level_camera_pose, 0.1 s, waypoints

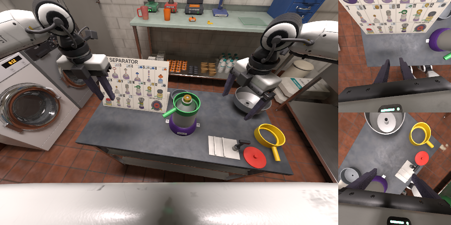R 278 361 301, 9 100 1, 34 -2 -94, 128. L -258 340 324, 0 100 1, 100 0 -3, 35. Base. Camera 589, 0 81 58, 100 0 0
R570590325509600501534498406128 L436585331500600501600500497035 B500500500

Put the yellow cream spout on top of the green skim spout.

R582595323509600501544497410128 L435585331500600500600500497035
